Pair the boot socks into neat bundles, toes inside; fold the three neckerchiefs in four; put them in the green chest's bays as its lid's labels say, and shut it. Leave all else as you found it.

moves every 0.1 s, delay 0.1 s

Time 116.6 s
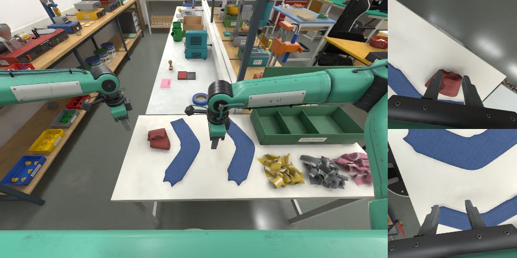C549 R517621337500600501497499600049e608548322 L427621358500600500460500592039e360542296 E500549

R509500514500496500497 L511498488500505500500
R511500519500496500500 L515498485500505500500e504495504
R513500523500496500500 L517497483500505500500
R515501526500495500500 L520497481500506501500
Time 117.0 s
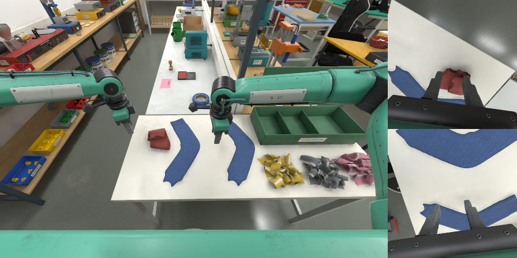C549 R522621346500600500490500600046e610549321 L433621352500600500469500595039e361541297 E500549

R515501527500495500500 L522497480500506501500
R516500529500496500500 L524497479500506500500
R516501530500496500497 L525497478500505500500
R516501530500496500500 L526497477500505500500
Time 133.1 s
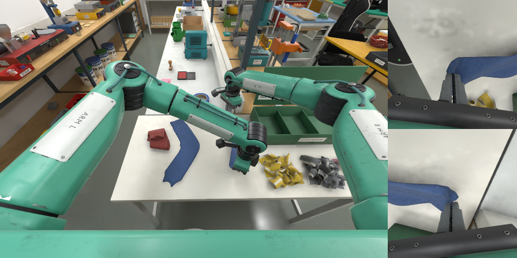C549 R545640397502600495455505589003e597565326 L543641318503600505545494589003e456554331 E500549

R498479499 L497479499
R497481499 L497482499
R495483498 L495484499
R492484498 L492485499
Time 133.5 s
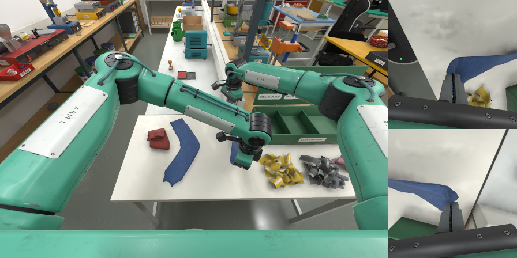C549 R544632397502600495455505589003e598560326 L543632318503600505545494589003e454549331 E500549

R488484499 L488484499
R484484499 L484484498
R481485499 L481486499
R479487499 L480488498e481491501
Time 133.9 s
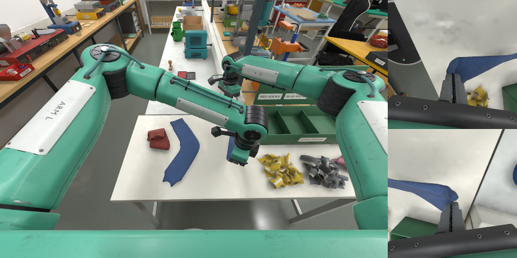C549 R538625397503600495455505589003e594557328 L536625318503600505545494589003e446544332 E500549

R479490498 L479491499e482490500
R480494498 L479494499e482494500
R480497498 L479497499
R479498499 L479498499
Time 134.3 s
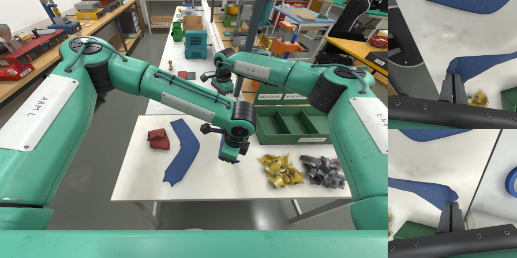C549 R529622397502600495455505589003e588556330 L528623318503600505545494589003e438541332 E500549

R477499499 L477499498500500501500
R475500498 L476500498
R474500498 L474500498
R474499498 L474500498
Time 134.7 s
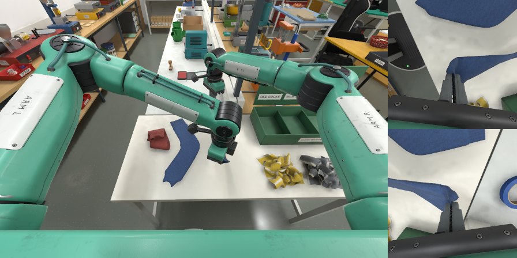C549 R520623397503600495455506589003e583556331 L519623318503600505545495589003e431540332 E500549

R474499498 L473500499
R474500498 L474500498
R475500498 L476500498e475498496
R477500498 L477501498e478496495
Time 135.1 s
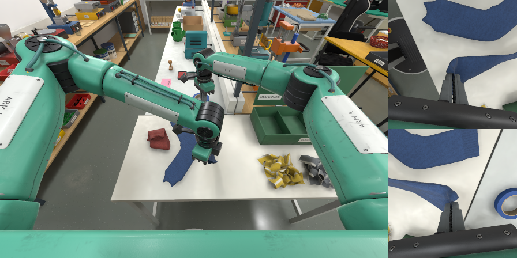C549 R508623397503600495455506589003e572557333 L507623318503600505545495589003e418539330 E500549

R480500498 L479501498e479498495
R482500498 L482500499e480502496
R484500498 L485500499e483504497
R488501499 L488501499e487502497
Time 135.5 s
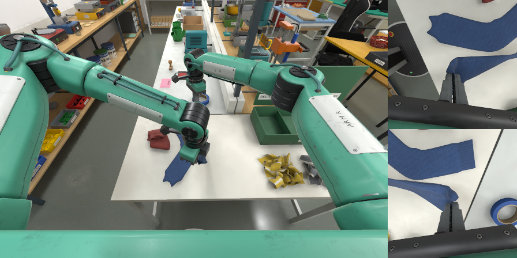C549 R500623397503600495455506589003e564557334 L498624318503600505545495589003e410539328 E500549

R492503498 L492503498e491502498
R495504499 L495504498e494503499
R496506499 L496506499
R496508498 L496508499
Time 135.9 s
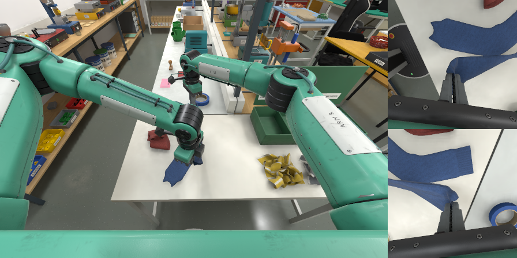C549 R497625397503600495455505589003e561559334 L495625317502600504545495589003e407540327 E500549

R497509498 L496509499
R497510499 L496510499
R496510499 L496511499
R495509499 L496510499
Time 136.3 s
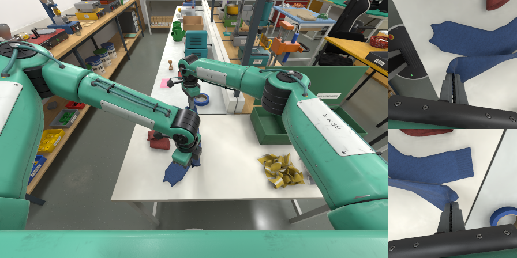C549 R495629397503600495455506589003e560561334 L494629317502600504545495589003e406542328 E500549

R494509498 L495509499
R493508498 L493508499
R492507499 L491507499
R491507499 L490507498
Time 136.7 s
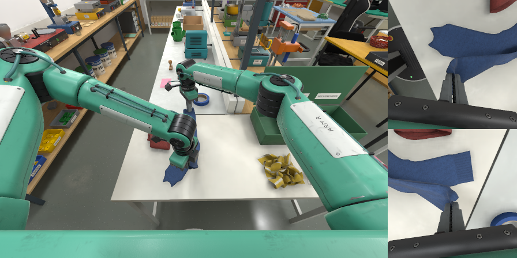C549 R492633397503600495455505589003e556563333 L491633318502600505545495589003e404545327 E500549

R490507498 L490508499
R490507498 L490508499
R490508499 L491508499
R491508499 L491508499
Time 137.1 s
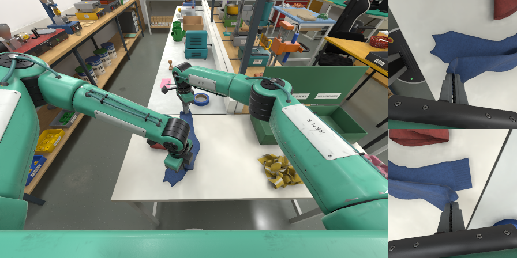C549 R488637396503600495455506589003e551566333 L486637317502600505545495589003e400547326 E500549

R491509499 L491509499e490504497
R491509498 L491509499e490505497
R492510498 L491510499e493505498
R492510499 L492511499500500500500
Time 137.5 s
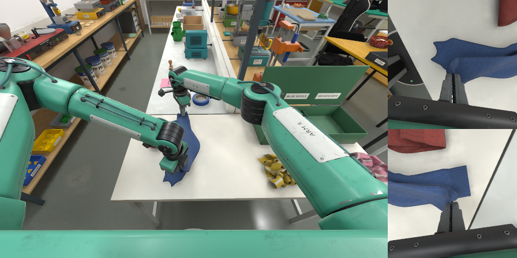C549 R483643397503600495455506589003e544569331 L482643317502600504545495589003e396550325 E500549

R492511498 L492511499
R492511498 L492511499
R494510499 L494510499
R495509499 L495510499
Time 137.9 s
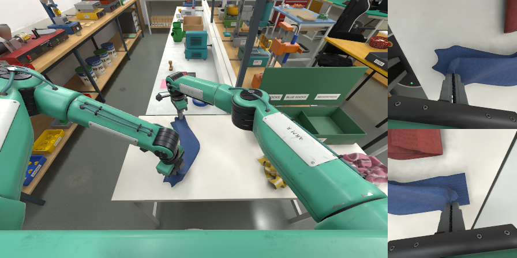C549 R480648397503600495455506589003e539572330 L478648317503600504545495589003e394553324 E500549

R496509498 L496510499
R497509497 L496510499
R498510498 L497510499
R497510499 L498510499
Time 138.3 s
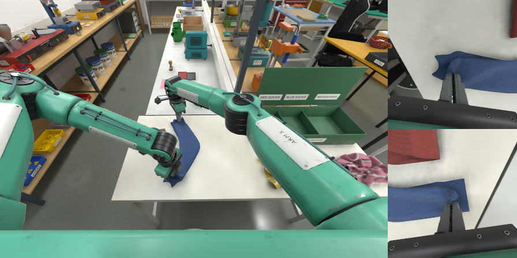C549 R477653397503600495455505589003e533576328 L476653317502600504545495589003e392557323 E500549

R497510498 L498510499
R498509497 L497509499
R500507498 L498508499
R500506498 L499506499
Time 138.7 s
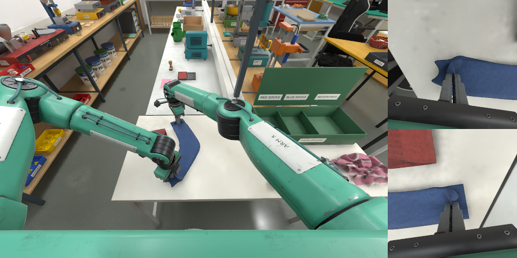C549 R476657397503600495455505589003e528579325 L475657317502600504545495589003e391559323 E500549

R500504497 L500504499
R501502497e488505496 L500503499
Re491504497
hold
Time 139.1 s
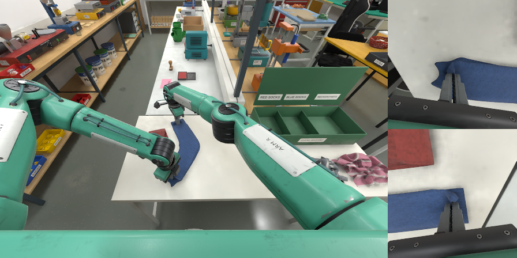C549 R475659397503600495455506589003e525580324 L474659317502600505545495589003e391560323 E500549

hold
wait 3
L502499499
hold
L502500499
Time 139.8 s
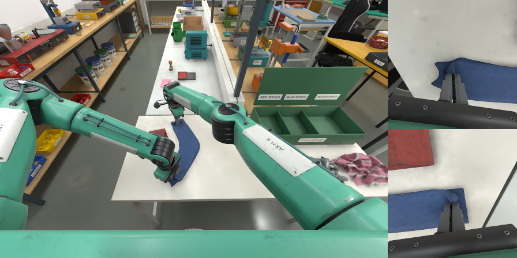C549 R476659397503600495455505589003e525580324 L475659317502600505545495589003e391560323 E500549

hold
hold
hold
R501499498501500500510 L500499498500500500506
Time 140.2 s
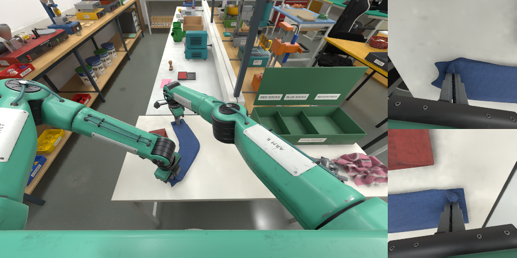C549 R475659397503600495455505589003e525580324 L475659317502600505545495589003e392561323 E500549

R501499498501500501507 L500498497500500500512
R501499498502500501500 L500498496
R502498499502500501503 L500499496500500500506
R501498500502500501500 L499500496
